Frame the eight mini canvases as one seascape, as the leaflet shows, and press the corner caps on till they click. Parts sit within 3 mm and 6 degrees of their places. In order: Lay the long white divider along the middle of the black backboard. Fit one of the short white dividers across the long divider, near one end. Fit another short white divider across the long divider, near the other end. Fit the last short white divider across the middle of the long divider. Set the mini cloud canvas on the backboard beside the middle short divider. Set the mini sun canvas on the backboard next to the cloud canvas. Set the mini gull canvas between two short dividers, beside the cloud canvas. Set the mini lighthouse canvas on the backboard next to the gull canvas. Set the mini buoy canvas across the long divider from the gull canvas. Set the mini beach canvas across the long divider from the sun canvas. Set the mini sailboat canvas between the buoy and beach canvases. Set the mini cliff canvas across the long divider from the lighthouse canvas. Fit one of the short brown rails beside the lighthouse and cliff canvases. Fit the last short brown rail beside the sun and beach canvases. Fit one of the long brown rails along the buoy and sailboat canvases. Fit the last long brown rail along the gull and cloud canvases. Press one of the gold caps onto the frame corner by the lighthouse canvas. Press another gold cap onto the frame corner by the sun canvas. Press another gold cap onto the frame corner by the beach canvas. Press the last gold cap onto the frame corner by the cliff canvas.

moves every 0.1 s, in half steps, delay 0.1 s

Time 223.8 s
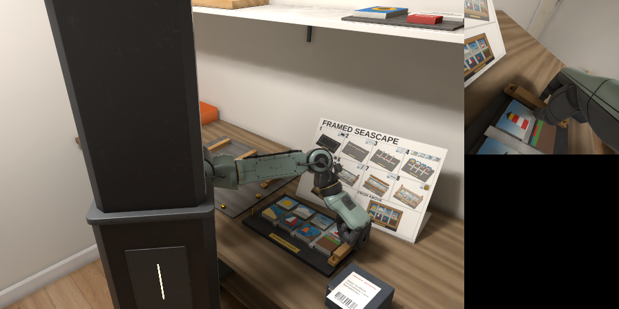C528 R579685452499600500569500427007t519539648i521576650m508554576r486551568e470624461

Rt500499500i500501500
Rt500498500i500501500
R500492500t500496500i499503500
R499474503t500495500
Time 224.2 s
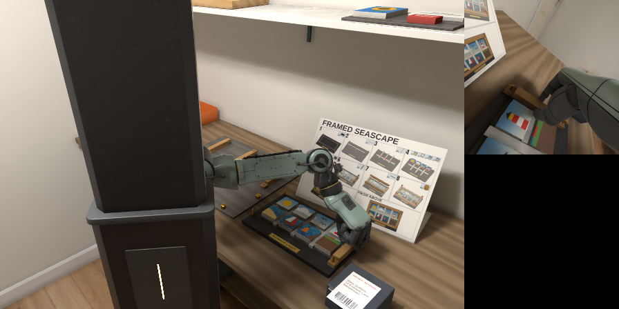C528 R579685452499600500569500427009t519538648i521578650m508554576r486551568e470624461

R494464517t501496500m500500501r500499501
R482466545t501497500i500501500m500498505r500498506
R472476571m500496507r500497508
R465486589m500500506r500498508
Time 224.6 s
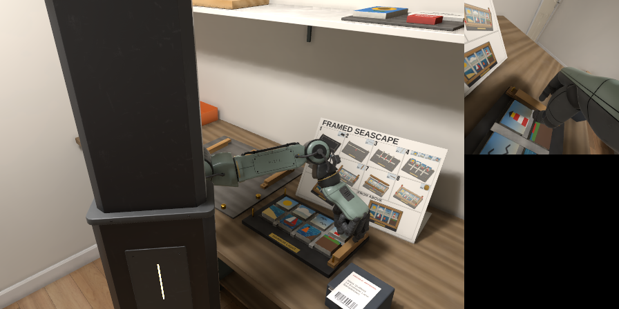C528 R578679457500600500569500427015t519533648i520581650m508554577r487550569e469624462

R462494595m500500504r500499506
R463500597501498502500m500500503r500500504
R463500597m500500503
R463500597m500500503
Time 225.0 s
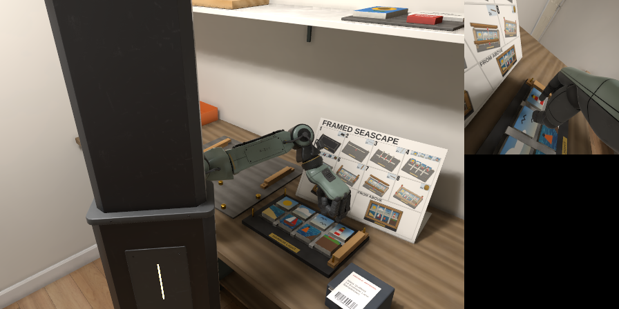C528 R569677477500600499569499428015t520532648i520581650m508552584r487548578e465625465

R463500597m500500503
R462502598503498501500m499500503
R463502597
R462500595m500501502
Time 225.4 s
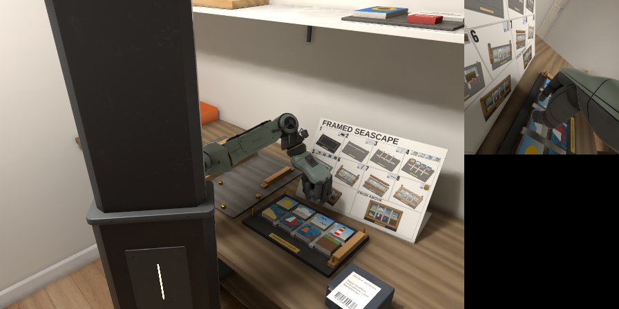C528 R561677498500600500569499428015t520532648i520581650m508551588r487548579e465624469

R463500597
R462500598m500501501
R462500598
R463500597501498502500
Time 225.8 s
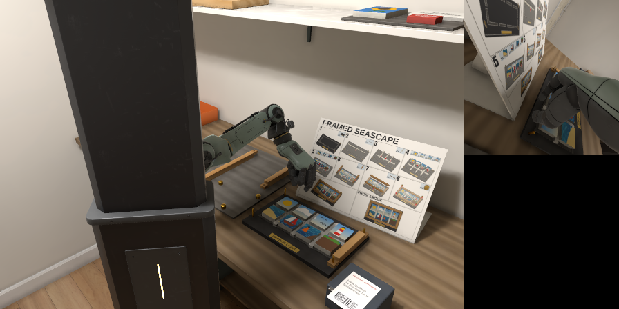C528 R552677520500600500570499428016t520532648i520581650m508552589r487548579e468623477

R464500599
R462502598
R465502592503498501500
R472504576
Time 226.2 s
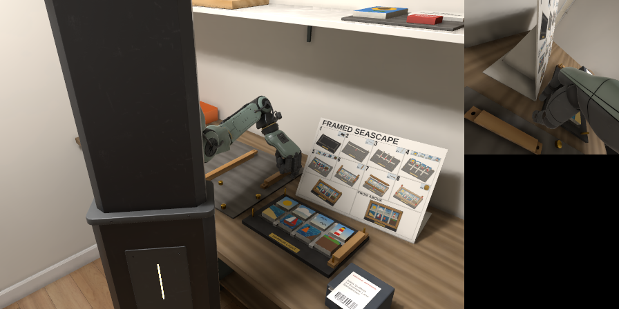C528 R544677541500600499570499429016t520532648i520581650m508552590r487548579e470619489

R479506556
R486506536
R492506518
R497502506
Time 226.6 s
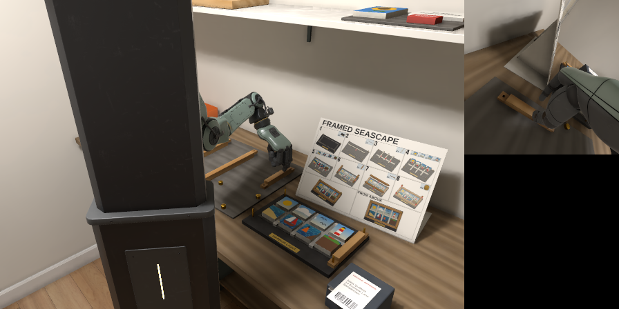C528 R538678554500600500571500429016t520532648i520581650m508552590r487548579e472616498

hold
R500500500
hold
R500508500
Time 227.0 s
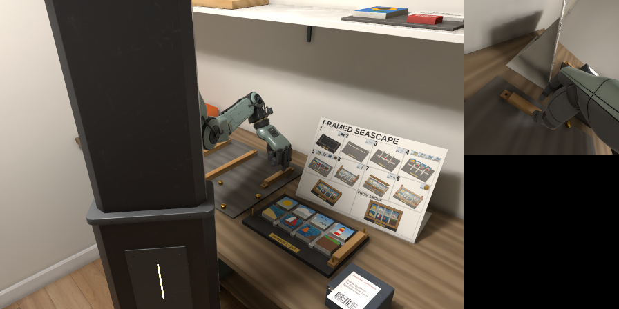C528 R538679555500600500571500429016t520532648i520581650m508552590r487548579e472615499

R502524499
R501536497
R499536498
R500530500t499502501i500496500
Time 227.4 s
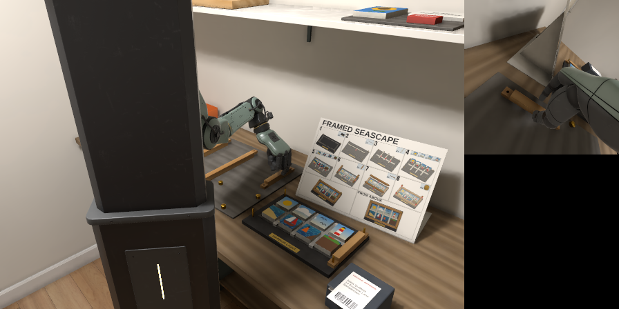C528 R538684555500600500571500429016t520532648i520581650m508552590r487548579e472615499

R500522500t500503501i501494500
R500514500t500504500i501494500
Rt500506500i500494500
Rt500506500i500494500
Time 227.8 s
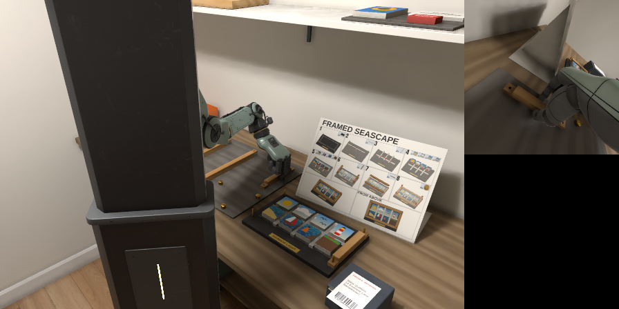C528 R538689555500600500571500429010t520535649i521575650m508553590r487548579e472615500

Rt500501500i500498500
Rt501504498i501495498m500500499
Rt501507497i502491497m500500496r500500497
R500496500t501511497i502489497r500500496
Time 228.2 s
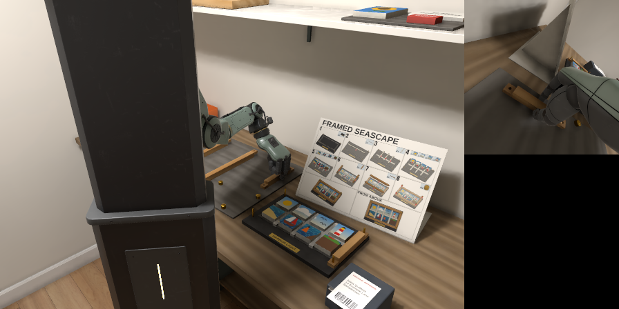C528 R538689555500600501571500429008t519536649i521573650m508553589r487548579e472615500

R500488500i501490497m500500496
R500476500m500500496r500500497
R499466498m500500496r500500497
R499466498m500500496r500500497
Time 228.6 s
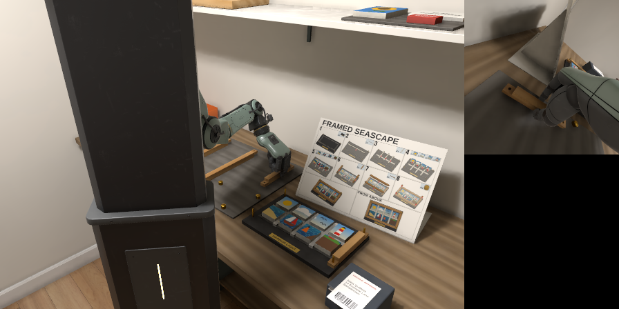C528 R538685555500600501571500429007t519537649i521573650m508553584r487548575e472615499

Rm500500496r500501497
Rr500501497
Rm500500497r500501497
Rm500500497r500501497
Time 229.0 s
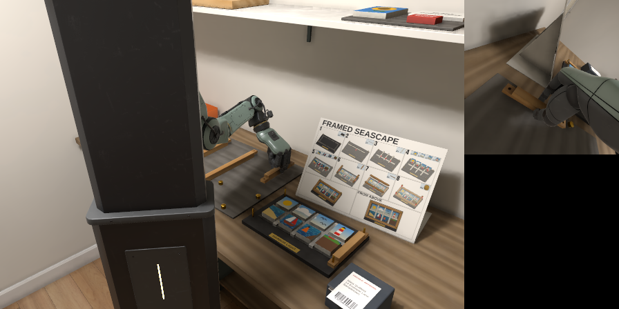C528 R538682555500600501571500429007t519537649i521573650m508553579r487549571e472615499

R499492498
R498476497m500501498r500502498
R495464482
R489458460500502500500
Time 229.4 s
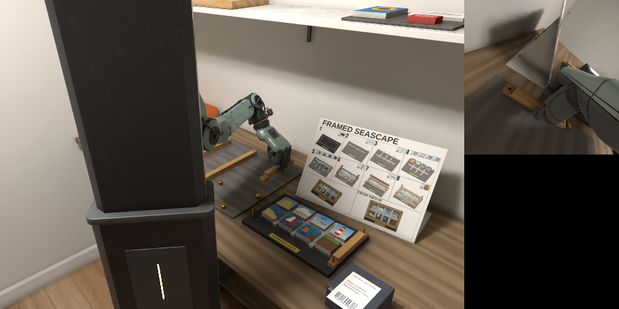C528 R538678554500600501571500429008t519537649i521573650m508554576r486551568e471616498

R483462438
R480472421500502500500
R477484412
R476494410498502501500
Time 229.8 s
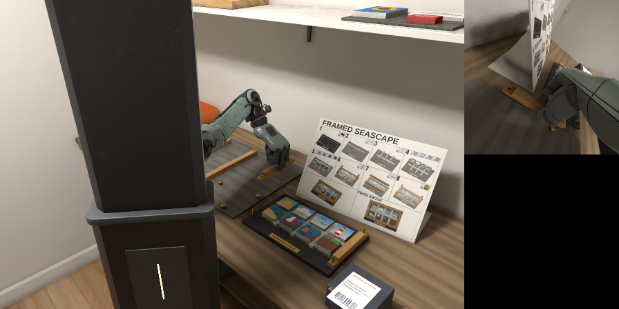C528 R534671540500600501570501428008t519537649i521573650m508554576r486552567e466621487

R476502410498504501500
R476504410
R476506414
R479512422500502500500
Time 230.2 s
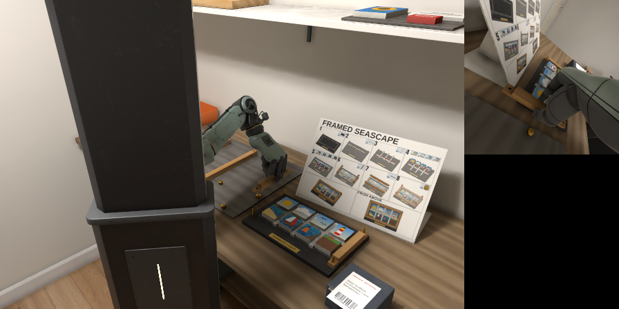C528 R529671520500600501569501427008t519537649i521573650m508554576r486552567e458625470

R483520438
R489524460498502501500
R495524480
R499516494
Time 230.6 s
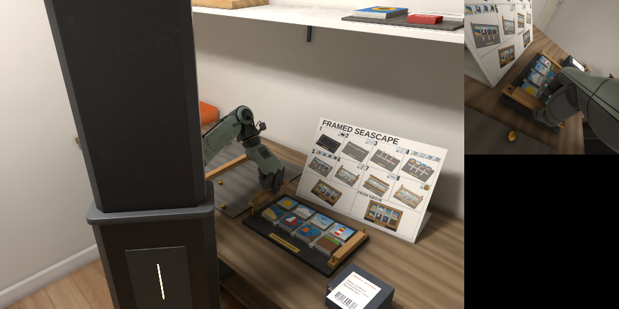C528 R526675508499600502568502426008t519537649i521573650m508554576r486552567e450626459

R499510498
R500504500499500498500
hold
hold
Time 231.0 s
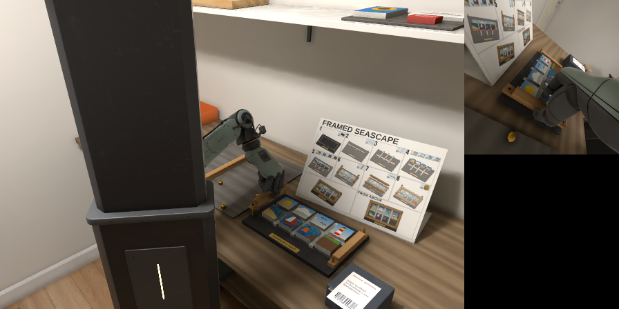C528 R526677508500600501568501426008t519537649i521573650m508554576r486552567e450626459

R500502500
R500504500501502502500
R500506500503502501500
R500508500
R499510498
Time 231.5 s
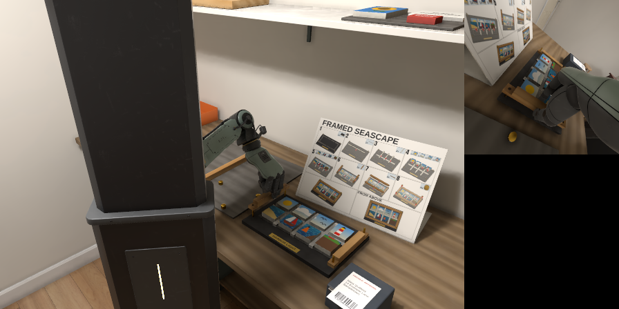C528 R526678508500600502567502426008t519537649i521573650m508554576r486552567e450626459

R500510500
R500510500
R500508500
R500510500
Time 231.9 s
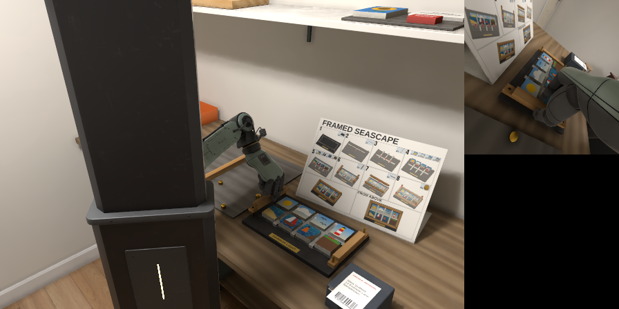C528 R526681508500600502567502426008t519537649i521573650m508554576r486552567e449626459

R498510501
R498510501
R500510500
R500510500
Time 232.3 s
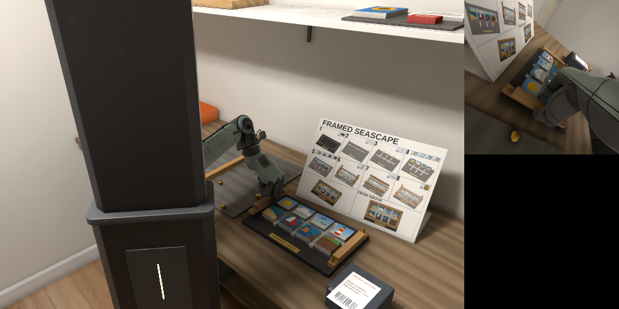C528 R526683508500600502567502426008t519537649i521573650m508554576r486552567e449626459

R500510500
R500508500
R500504500
hold
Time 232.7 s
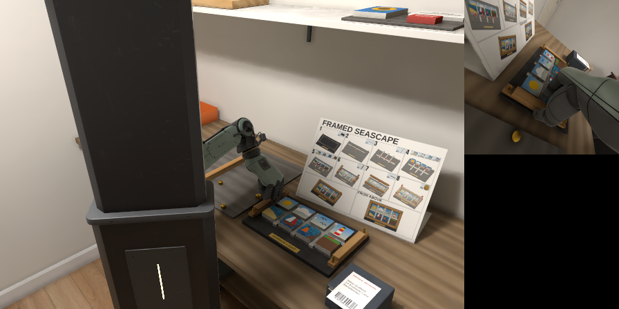C528 R526685508500600502567502426008t519537649i521573650m508554576r486552567e449626459

R500500500
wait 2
Rt501506499i501494499
R500498500t500501500i500499500
Rt500499500i500501500
hold
Rt500499500i500501500
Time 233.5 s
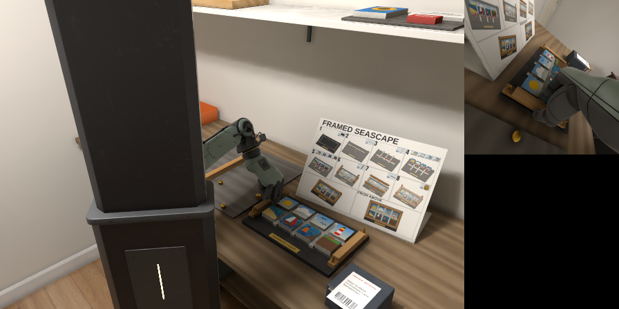C528 R526685508500600502567502426010t519535649i521574651m508554576r486552567e449626458

R500496500t500499500i500501500
R500480500t500496500i499505500
R500466507t500499500i499501500
R497466539t500497500i499504500m500499503r500499503
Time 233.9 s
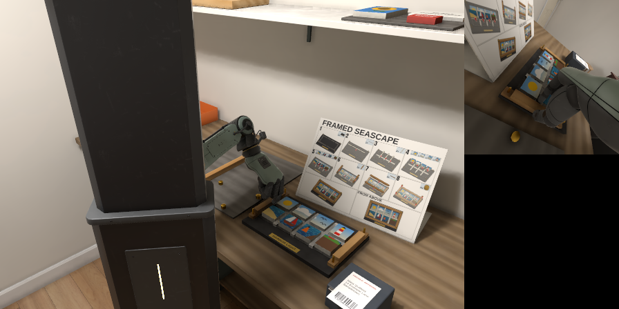C528 R526682508500600502567502426014t519533649i521577651m508554576r486552567e449626458

R493472573498498501500i500503500m500498505r500499506
R488482596t501499500m500499509r500499506
R482492605500498500500m500501506r500499507
R471496606500496500500m500500504r500499506
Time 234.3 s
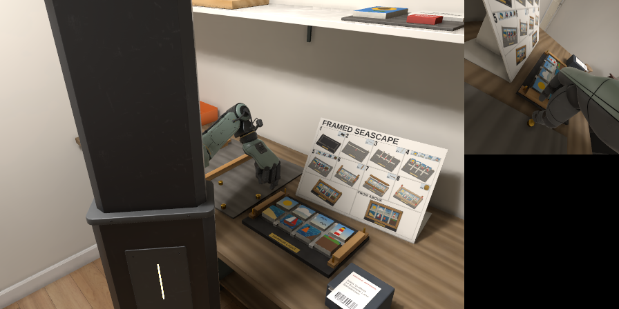C528 R524677525500600501568501426016t519531649i520581651m508552583r487550573e455626468

R463498604m500500503r500498505
R458498600501498502500m500500503
R453500598501498502500
R446500595501498502500m500500503r500500501
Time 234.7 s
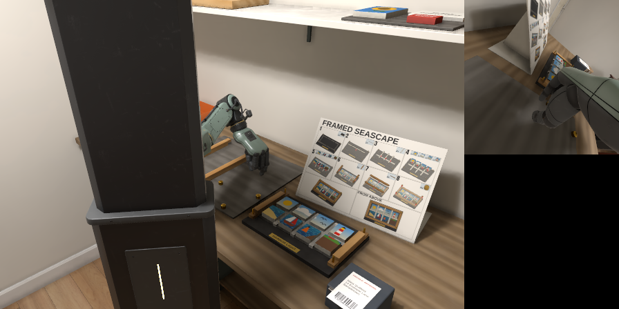C528 R515677547500600501569500428016t520531649i520581651m508553587r487548579e460622484

R441500594501496502500
R435500588
R431500581501498502500
R436502566
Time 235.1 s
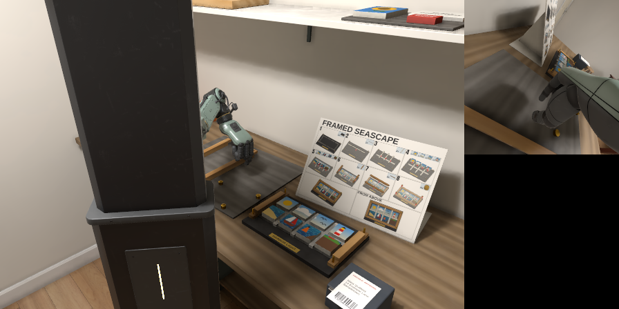C528 R501677567500600500570500429016t520532649i520581651m508552589r487548580e459617500

R447506549501498502500
R462508531
R478508517
R489504509
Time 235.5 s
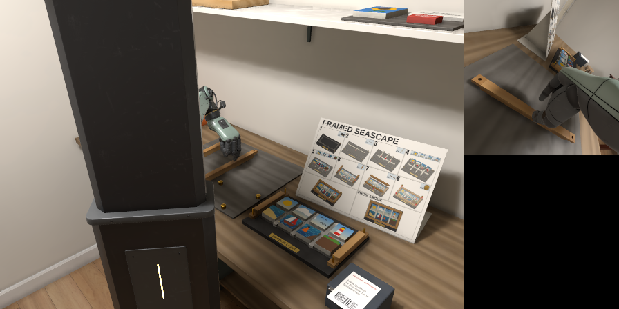C528 R490678577500600500571500430016t520531649i520581651m508552589r487548580e456612510

hold
hold
hold
R500518500
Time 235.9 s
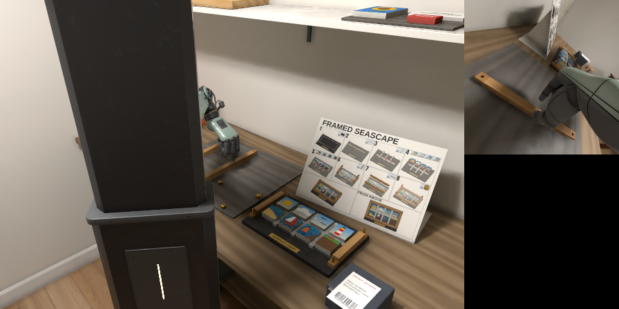C528 R490679578500600500571500430016t520531649i520581651m508552589r487548580e455611511

R500534500
R500536500
R501532502t500502500i500496500
R500526500t500506500i501493500
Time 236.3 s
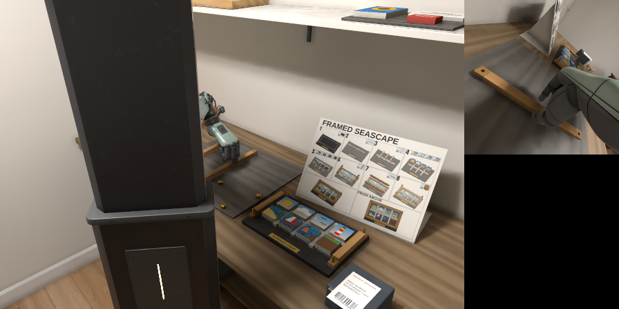C528 R490685578500600500571500430016t520532649i520581651m508552589r487548580e455611512

R501516497i501493500
R499508498t500505500i501493500
Rt500502500i500498500
Rt500504499i500494498r500500499
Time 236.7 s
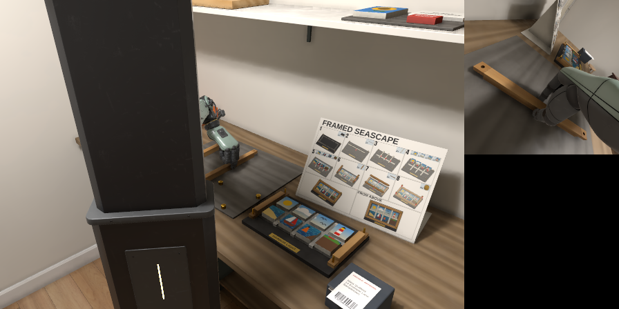C528 R490689578500600501571501430008t520536649i521575651m508552589r487548580e456610513

Rt500508498i501491497m500500497r500500497
Rt501510497i502488496m500499496r500500496
R500498500
R500492500t501511497i502488497m500500496r500500497
R500482500m500500496r500500497
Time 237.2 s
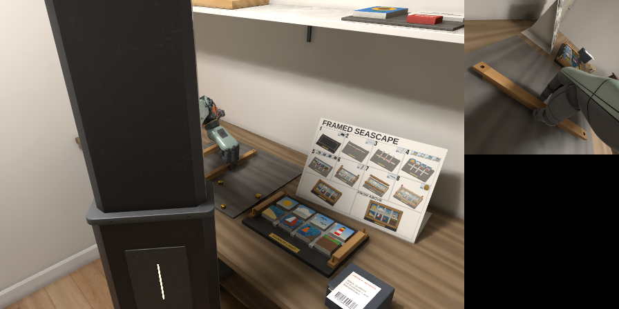C528 R489689578500600501571501430007t520537649i521573650m508552586r487549576e455610513

R500470500m500500496r500500497
R502462499m500500496r500501497
R502474499m500500496r500501497
R500490500
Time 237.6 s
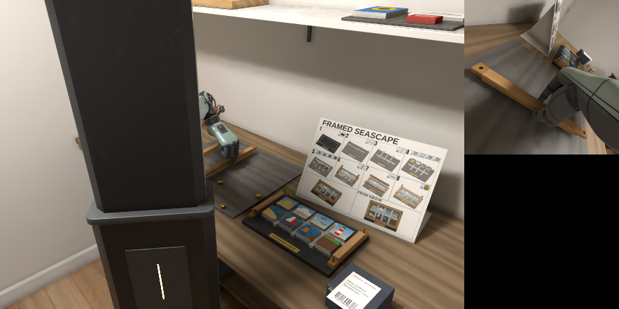C528 R490683578500600501571501430007t520537649i521573651m508552581r487549573e455611511

Rm500501497r500501497
hold
R501498502
R503482498500496500500m500501498r500501498
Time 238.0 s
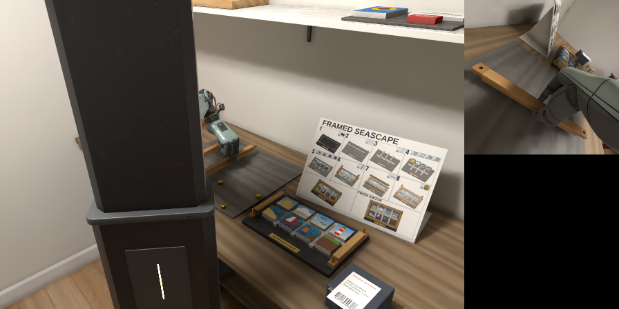C528 R490682578500600501571501430007t520537649i521573651m508553577r487550569e455611511

R510464494500492500500
R525460483500482500500
R540462473500472500500
R548470463500466500500
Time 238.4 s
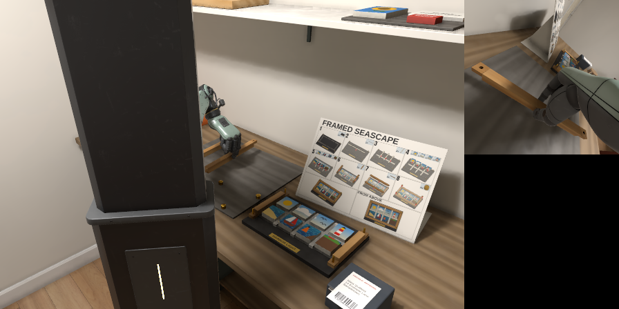C528 R493675576500600501576501435008t520537649i521573651m508554575r486551567e456614507

R551480460499464498500
R551488457499462498500
R550494455499462498500
R551498452501462497500
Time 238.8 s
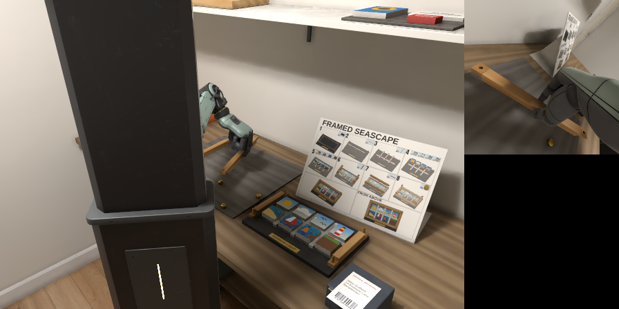C528 R504670568499600500591501459008t520537649i521573651m508554575r486551567e457620493

R551500448502462499500
R548500443500464500500
R549500440501464497500
R548500438502462499500
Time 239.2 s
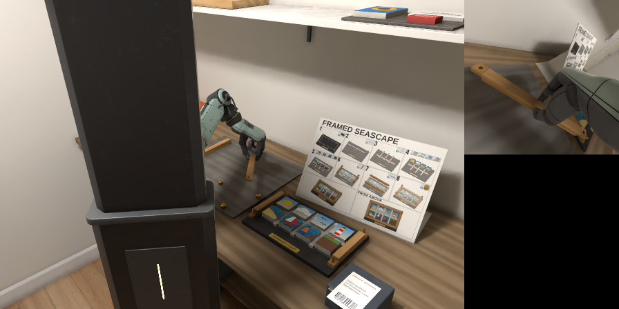C528 R515670556499600500599501487008t520537649i521573651m508554575r486551567e456624476

R546500432502462499500
R545500426501462497500
R542500421501464497500
R538500421502466499500
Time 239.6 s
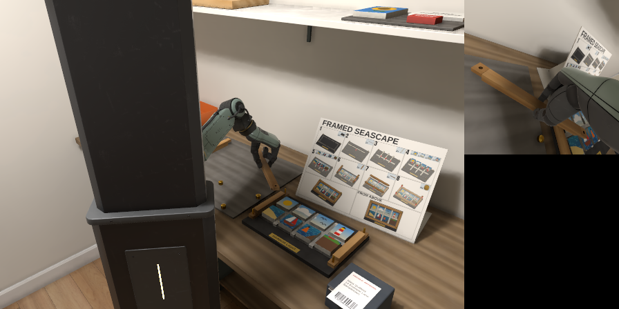C528 R526670541499600500599501517008t520537649i521573651m508554575r486551567e451626461

R533500421500470500500
R532500422499472498500
R527500422499474498500
R524500422499476498500
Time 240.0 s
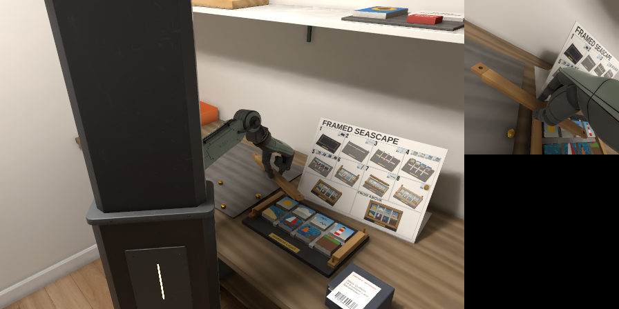C528 R534670524499600500591501541008t520537649i521573651m508554575r486551567e443626453

R521502419499478498500
R518500418499480498500
R512500417500482500500
R509500414498484501500
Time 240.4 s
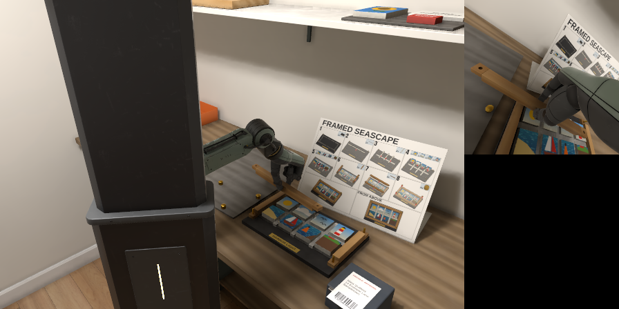C528 R539670506500600501583500556008t520537649i521573651m508554575r486551567e437625454

R506500409497486499500
R502502407497488499500
R498506407498490501500
R492514410498494501500
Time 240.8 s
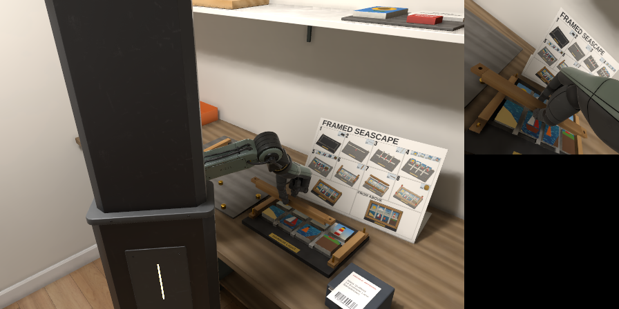C528 R540670486500600501576499565008t520537649i521573651m508554575r486551567e435625458

R488524415
R489532433
R491536459497500502500
R496530481
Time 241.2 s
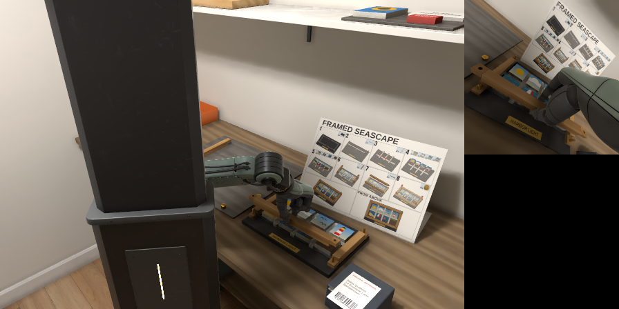C528 R538675468500600501574499567008t519537649i521573651m508554575r486551567e435625462

R499520494
R500510500
R500504500t502511497
R500502500
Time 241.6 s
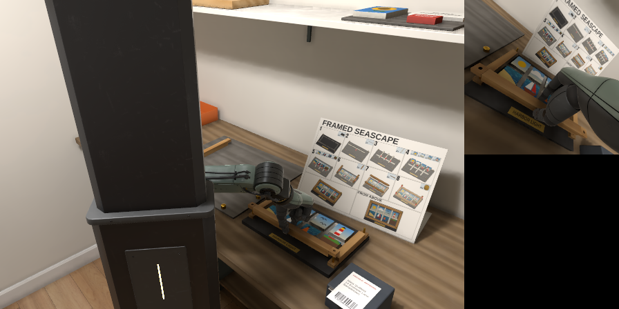C528 R538680465500600500574500567008t519537649i521573651m508554575r486551567e435625462

hold
hold
hold
R500500500
R502504499
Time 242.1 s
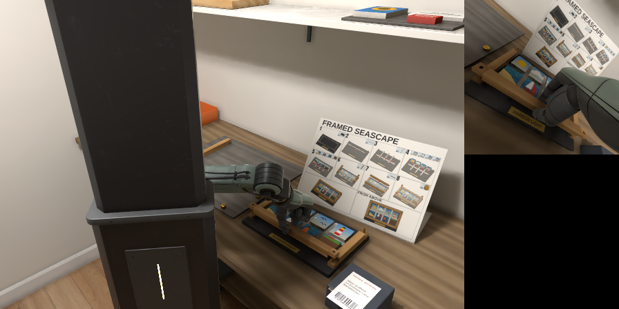C528 R538680465500600500574500567008t520537649i521573651m508554575r486551567e435625462

R502506499
R500508500
R498510501
R497510499
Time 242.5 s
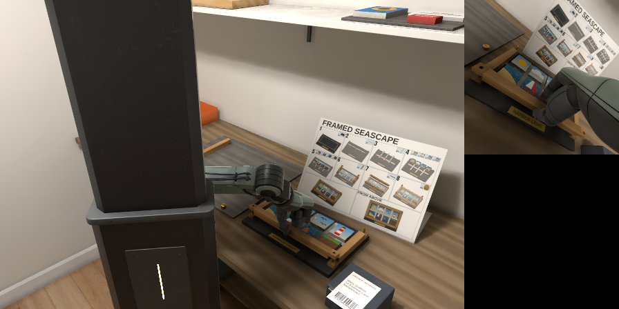C528 R538682465500600500574500567008t520537649i521573651m508554575r486551567e436625462

R499508498
R500508500
R500508500
R500508500
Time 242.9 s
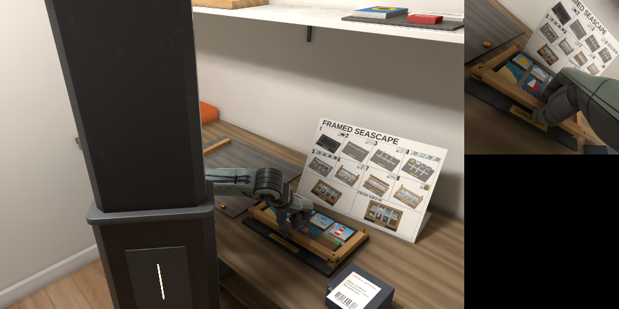C528 R538684465500600500574500567008t520537649i521573651m508554575r486551567e436625462

R500506500
R500504500
hold
hold
